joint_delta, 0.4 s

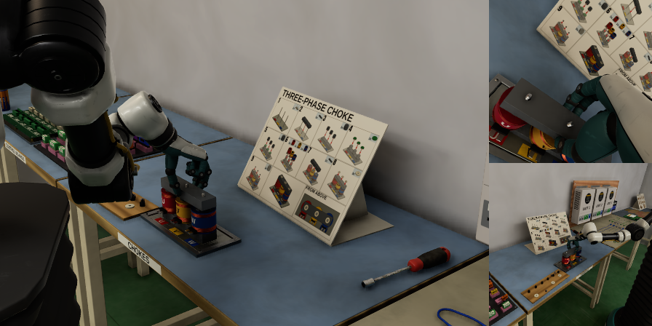R joints 37 1 54 -33 -74 63, 597 -329 103, -3 -2 -100, 50 -86 0, 32, tips 15 23 124, 24 70 125, 6 70 126, -10 43 56, -22 42 51. Torso joints 447. Base. Camera -737 -308 663, 93 -10 -35, -12 -99 -1

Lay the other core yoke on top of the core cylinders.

R501500490499506504485t501519495i498490498m500490497r500500501l500500500 B500500500
